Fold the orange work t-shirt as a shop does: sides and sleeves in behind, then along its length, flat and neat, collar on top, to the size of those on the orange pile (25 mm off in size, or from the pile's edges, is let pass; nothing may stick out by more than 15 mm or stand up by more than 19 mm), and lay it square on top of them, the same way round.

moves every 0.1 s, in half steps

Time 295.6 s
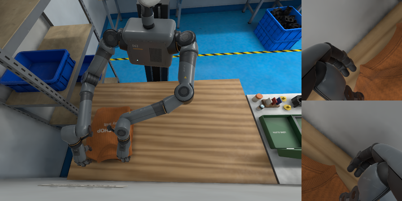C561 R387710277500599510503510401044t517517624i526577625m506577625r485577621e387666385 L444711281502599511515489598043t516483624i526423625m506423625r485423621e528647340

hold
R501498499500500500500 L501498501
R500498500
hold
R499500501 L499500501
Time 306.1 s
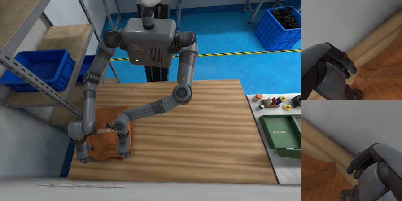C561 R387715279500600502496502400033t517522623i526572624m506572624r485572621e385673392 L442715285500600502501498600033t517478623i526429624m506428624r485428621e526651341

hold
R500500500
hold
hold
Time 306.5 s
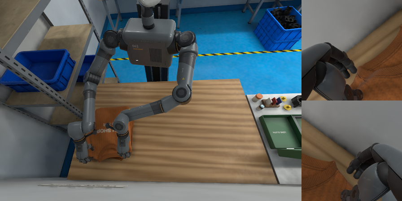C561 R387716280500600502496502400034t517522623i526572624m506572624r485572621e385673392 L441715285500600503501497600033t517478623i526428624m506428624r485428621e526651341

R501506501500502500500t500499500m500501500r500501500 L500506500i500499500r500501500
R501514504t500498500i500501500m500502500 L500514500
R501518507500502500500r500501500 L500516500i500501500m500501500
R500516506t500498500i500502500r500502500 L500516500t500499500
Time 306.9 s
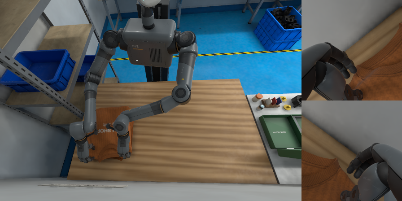C561 R387719280500600502494502400036t516521623i526573624m506574624r485573621e385674393 L441718285500600503501497600033t517478623i526428624m506428624r485428621e525652342

R501514504500502500500m500501500 L499516501t500496500i500501500r500504500
R500514506500504500500t500498500i500502500m500501500 L499518501t500499500m500501500r500501500
R500516506r500501500 L500518500501502499500t500497500i500501500r500504500
R501514504 L500516500t500501500r500499500
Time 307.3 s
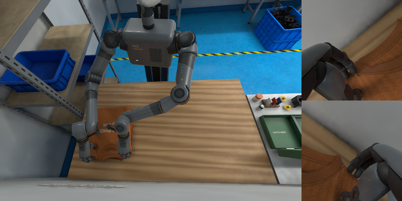C561 R387722282501600502492502400039t516519623i526575624m506575624r485575621e386675394 L441721285500600503502497600030t517476623i526429624m506429624r485432621e524654343

R500508503500502500500 Le497496500
L503506500
Lr500499500
R501502499t501499501
Lt500502501
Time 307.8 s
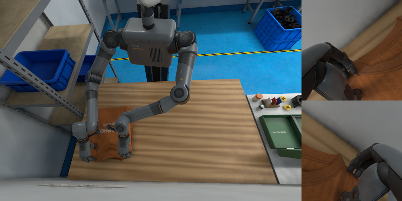C561 R387722282501600502492502400039t517519624i526575624m506575624r485575621e386676395 L441722285500600503502497600030t517476623i526430624m506430624r485430621e524653343

hold
Rt501498500
hold
R501506499
L503508500
R501506501 Lt501502500
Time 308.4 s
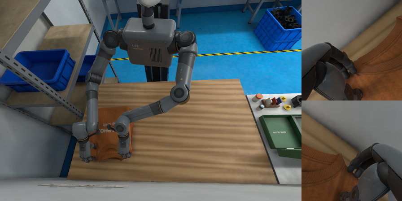C561 R387722282500600502492502400040t517518623i526575624m506575624r485575621e386675394 L441722285500600503502497600030t517477624i526430624m506430624r485430621e524653343

R501508501
R500508500
R500510500
L501508499
L501510499t499503501
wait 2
R499510501t501498501 L500510500
Ri500500501
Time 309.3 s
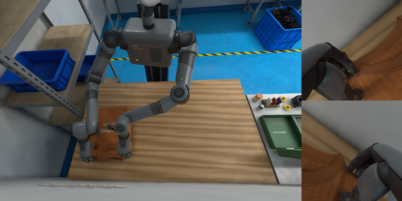C561 R387722282500600502492502400040t517519624i526575625m506575624r485575621e386676394 L441722285500600503502497600031t517477624i526430624m506430624r485430621e524653343

hold
R500512500
hold
hold
hold
Rt502498500i500500499
hold
hold
Lt499503500
hold
hold
hold
Ri500501500
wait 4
Ri500500501
hold
hold
hold
R500512500500500500500
hold
hold
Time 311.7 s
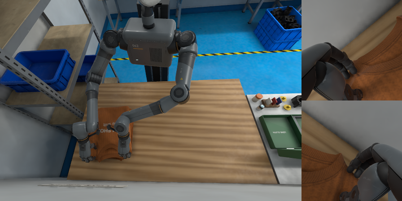C561 R387722282500600502492502400040t517518624i526575625m506575624r485575621e386676394 L441722285500600503502497600031t517477623i526430624m506430624r485430621e524653343

Lt500502500
hold
Lt500502501
hold
Ri500501499 Lt500498500m500501500r500505500
Lt501493499i500503500m500502500
Rt501499500 Lt501492499i500504500m500503500r500505500
Lt501495499i500503500
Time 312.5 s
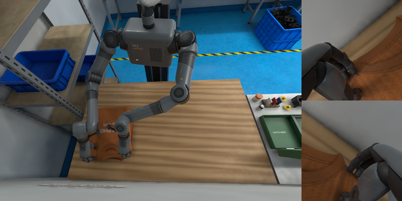C561 R387722282500600502492502400040t517518623i526575624m506575624r485575621e386676394 L441722285500600503502497600026t517474623i525432624m506431624r486434621e524653343

Lr500503500
Rt501498501i500500501 Lt500498500m500501500
Lt500499500
Lt500499500
Lr500501500
Lt500499500
Li500499500
Ri500500499 L503508497
hold
R501512501 Lt500500501
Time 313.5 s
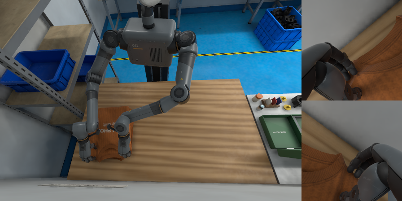C561 R387722282500600502492502400040t517518624i526575624m506575624r485575621e386675394 L441722285500600503502497600024t517474623i525432624m506433624r486438621e524653343

hold
Rt501498500i500500501
R500512500t501498500 Li500501500
Lt500499499m500501500r500501500
hold
hold
Lt500499500
hold
Ri500501499
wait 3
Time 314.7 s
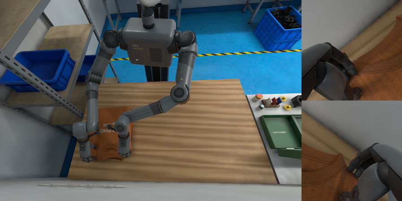C561 R387722282500600502492502400040t517518624i526575624m506575624r485575621e386676394 L441722285500600503502497600024t517474623i525433624m506434624r486439621e524653343

Ri500500501
R499512501 L500508497
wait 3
Rt501502500i500498500m500498500r500498500
Rt501508499i500495499r501494500 L501510499t500499500i500499500m500499500r500498500
Rt501517497i499490498m500496499 Lt500501500m500498500r500495500
Rt502523494i499487497m500494498r500495500 Li500498500m500497500r499493500
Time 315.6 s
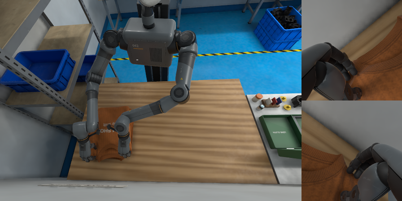C561 R387722282500600502492502400033t517522623i526570624m506572624r485570621e386676395 L441722285500600503502497600024t517474623i525433624m506433624r486437621e524653343

Rt502524493i499488497m500493498r500496500 Lt500500501i500500501m500499500r500495500
Rt502515496m500494499r500496500
R500508497t500503500i500497500m500497500r500496500 L503510497t501497500i500501500m500501500r500504500
R500508500t499496503i500500501m500498501r500496500 L501510499t501491499i500504499m500503500r501506500
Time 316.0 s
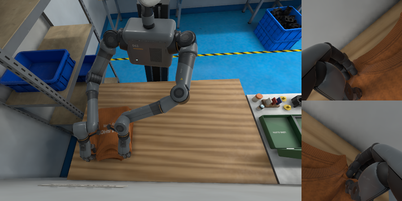C561 R387723282500600502492502400006t518541619i525561622m506567623r486566621e386676395 L441722285500600503502497600025t516474624i525432625m506432624r486432621e524653343

R500510500t499494503i500501502m500499501r500497500 L501510499t501491498
Rt499494502r500497500 Lt501494499r500503500
Rt500494502i500502501m500499501r500497500 Lm500501500r500502500
R499514501r500497500 Lt500499500
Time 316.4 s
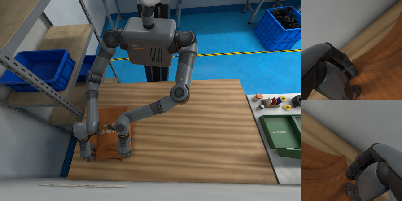C561 R388723282500600502492502400011t518536621i525561623m506565624r486561621e386676395 L441722285500600503502497600018t517470623i525436624m506435624r486439621e524654343

Rt500495502 Li500499500
R499514501t499494502i500503501r500501500 Lt501500500r500499500
Rt499492502i500505501m500502501r499506500 Lt500501500m500499500r500497500
R499514501t499490502i501507501m500503501r499508500 Lt500502500i500499500r500495500
Rt499490502m500504501
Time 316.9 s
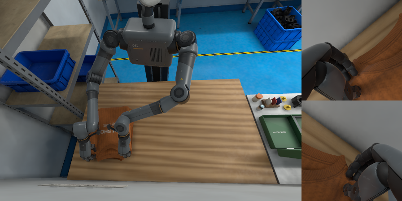C561 R387723282500600501492501400014t517534622i525563624m506565624r486564621e386676395 L441722285500600503502497600019t517471623i525435624m506435624r486437621e524654343

Rt499489502i501507501 L501510499t500502500
R499512501t499489502m500504501 Lt500502501
Rt499488501i500505501m500504500r500501500 Lt500503501
Rt499491501i500502501m500502500r500499500 L500510497t500501501i500501500m500501500r500501500
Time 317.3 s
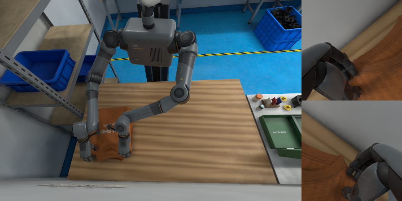C561 R388723282500600502492502400024t517528623i525569624m506568624r485569621e386676395 L441722285500600503502497600020t517471623i525434624m506434624r486434621e524654343

Rt500496501i500502500r500497500 Lt501494499i500503500m500502500r500505500
Rt501507500i500498500m500497500r500495500 Lt501484496i499508498m500505499
Rt502516496i499493498m500495499 Lt502479493i499511497m500506498r500504500
Rt502524493i499488497m500493498 Lt502485495i499507498r500503500
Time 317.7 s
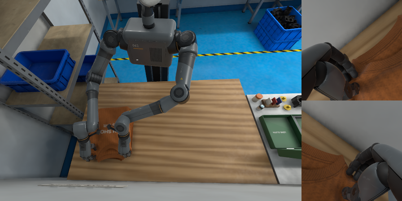C561 R388723282500600502492502400024t517528623i525568624m506568624r486565621e386676395 L441722285500600503502497600009t517464622i525439623m506437624r486438621e523654343

Rt502518494i499490497r500498500 Lt501496499i500502500m500502500r500503500
R500510500t500505499i500496500m500497500r500498500 L501506499t500505503i500498501m500500501r500503500
R500510503t500496502i500499501m500499501r500498500 L501506501t499507503i500497501
R497510503t499494503i500501501m500500501r500498500 Lr500502500
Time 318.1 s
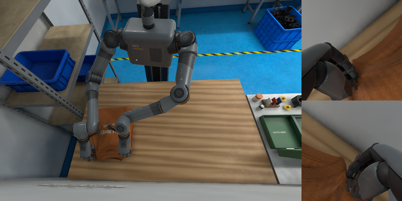C561 R388723281500600502492502400002t518544619i525561623m506563623r486562621e386676395 L441723285500600503502497600000t518457620i524443623m506441623r486442621e524654343

Rt499494502r500497500 L500510500t499507502i500498501
R499512501t499495502 Lt499507503m500499501
Rt500495502i500502501r500498500 Lt499507503i500497501
Lt499507502
Rt500495502m500500501r500501500 Lt499508502i500497501m500498501r500499500
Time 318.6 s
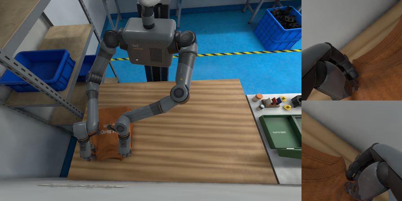C561 R388723282500600501492501400008t518538622i525561624m506563624r486559621e386676395 L441723285500600503502497600002t518459621i525440624m506440624r487443621e523654343

Rt499494502r500503500 Lt499509503r500497500
Rt499493502r500504500 Lt499509503r500496500
Rt499495501i500500501m500498500r500501500 Lt499507503i500500501m500500501r500498500
Rt499500500m500499500r500497500 Lt499504501i500499500r500503500
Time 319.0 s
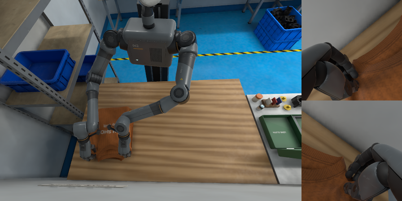C561 R388723281500600501492501400009t517537623i525561624m506563624r486562621e386676395 L441723285500600503502497600003t518459622i525440624m506440624r486440621e523654343

Rt500506498i500497499m500498499r500496500 Lt500498499i500503499m500502499r500505500
Rt501511497i500495498m500497499r500496500 Lt500495499i500504499m500503499
Rt501512496i500494498 Lt500495499
Rt502517493i499490496m500495498 Lt501489496i499507498m500505499
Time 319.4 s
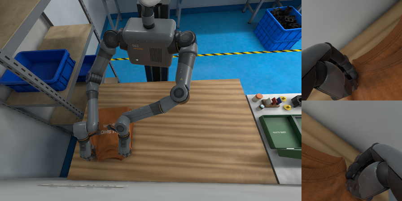C561 R388723281500600501492501400000t517544620i525559623m506561624r486558621e386676395 L441723285500600503502497600000t518456621i524443624m506441624r487444621e523654343

Rt503521490i499486495m500492497 Lt502484493i499510496m500507498r500501499
Rt504525486i499483493m500491497 Li499510496
Rt505526485i499482492m500490496r500499500 Lt502484492i499511495m500507497r500502500
Rt505526484i499483492m500489496r500498500 Lt505475485i499517492m500510495
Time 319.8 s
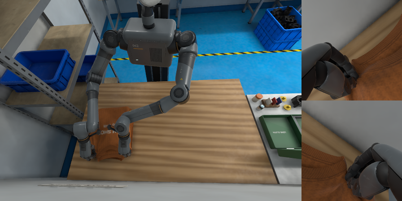C561 R388723282500600502492502400000t516548619i524554622m506560623r487557621e386676395 L441723285500600502502498600000t517451619i524444623m506443624r487445621e523654343

Rt506526484i499485493 Lt505474485i499518492m500511495
Rm500488496 L501510501
R499512501 Lt506476485i498519491r500501500
Rt506527484i499484493r500499500 Li498520491m500511495r500502500
Lt506476485
Ri499484492m500488495
Ri499483492m500487495r500499500 L501512501i498520490
Rt506527483
hold
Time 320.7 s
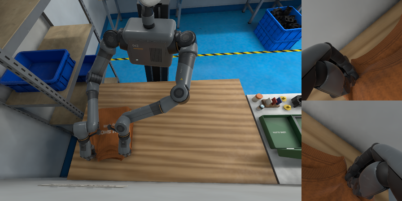C561 R388723282500600501492502400000t516548620i524554623m506560624r487554621e386676395 L441723285500600502502498600000t516449619i524445624m506445623r487448621e524654343

hold
hold
hold
hold
hold
hold
hold
hold
L499512501
hold
hold
R497512500
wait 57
L500510503
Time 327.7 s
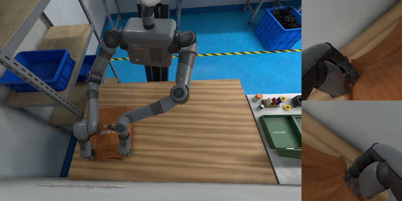C561 R388723282500600502492502400000t516548620i524554623m506560624r487554621e386676395 L441723285500600502502498600000t516449619i524445623m506445623r487448621e523654343

R497506506 L500504506
R497498508 L500498508500498500500
R497492508 L501490510
R498486510 L501484510
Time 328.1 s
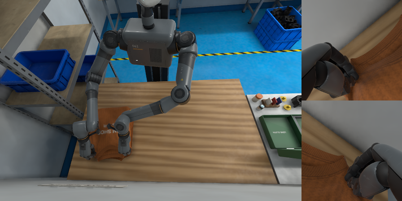C561 R387722283500600502492502400000t516548619i524553623m506560624r487554621e385676396 L441721286500600502501498600000t516449619i524445623m506445623r487448621e525654343

R500480508 L501482507
R501480507 L502482509
R501484507 L502484509t506476485r500501500
R501486507t507527483 L501486507
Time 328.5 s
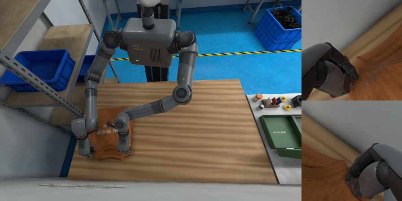C561 R387718285500600502492502400000t516548619i524553623m506560624r487554621e384676398 L441718288500600502501498600000t516448618i524445623m506447623r487448621e526653342

R501490504 L500490503t501508505i500501501m500502501r500504500
hold
Lt501506504i500504500m500503501
R500500500 L500500500t500503502i499506499m500501500r500497499
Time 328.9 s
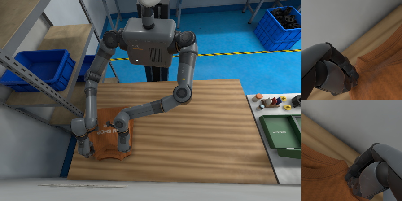C561 R388717285500600502492502400000t516548619i524553623m506560624r487554621e383676398 L441717288500600502501498600000t517452622i524443625m506448625r487452621e527652342

Lt500502500i500505498m500502499
Lt500502501i500505499r500497500
Lt500502500i500504499
hold
Lt500502500
hold
Lm500501500
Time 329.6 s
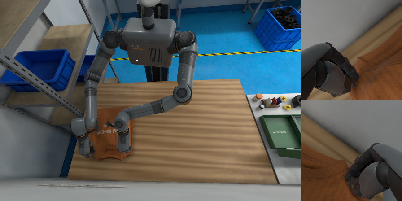C561 R388717285500600502492502400000t516548619i524553623m506560624r487554621e383676398 L441717288500600502501498600000t517453622i524444626m506449625r487448621e527652342

Li500503499
hold
Lm500500499
Lt501502500
Li500502499
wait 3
Lt500502500
hold
hold
Lm500499501
Li500501500
hold
hold
Lm500501500
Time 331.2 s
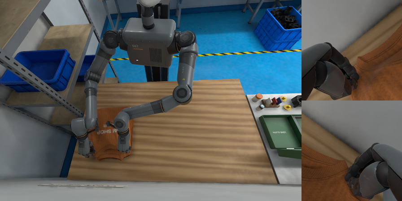C561 R388717285500600502492502400000t516548619i524553623m506560624r487554621e383676398 L441717288500600502501498600000t517456621i524445625m506448625r487448621e527652342

Lm500501499
Li500502499
hold
hold
hold
hold
Lm500501500
hold
Lt501500501
hold
hold
Lm500501499
hold
hold
hold
hold
hold
hold
Lm500502499
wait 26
R500506497 L500500497
R500512494 L499498493501500501500t500502501i500501500m500500499r500499500
